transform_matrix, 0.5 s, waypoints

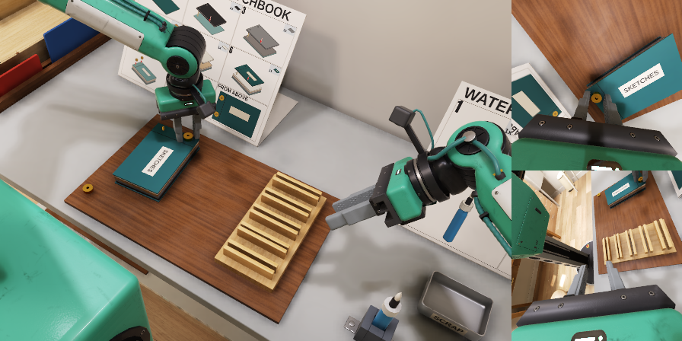R 465 -224 215, -39 62 -68, 91 15 -39, 36. L 575 161 56, 0 1 -100, -81 59 0, 26. Base. Camera 44 -311 771, 57 32 -76, 56 -83 7
right matrix: 0.143 0.909 -0.391 0.465 0.771 0.145 0.620 -0.224 0.621 -0.390 -0.680 0.215; gripper: 0.036
left matrix: -0.589 -0.808 0.004 0.575 -0.808 0.589 0.007 0.161 -0.008 0.001 -1.000 0.056; gripper: 0.026
base: 0.000 0.000 0.000

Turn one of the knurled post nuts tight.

right matrix: 0.143 0.910 -0.390 0.465 0.771 0.145 0.621 -0.224 0.621 -0.389 -0.680 0.215
left matrix: -0.505 -0.863 0.001 0.575 -0.863 0.505 0.009 0.161 -0.008 0.004 -1.000 0.057; gripper: 0.015
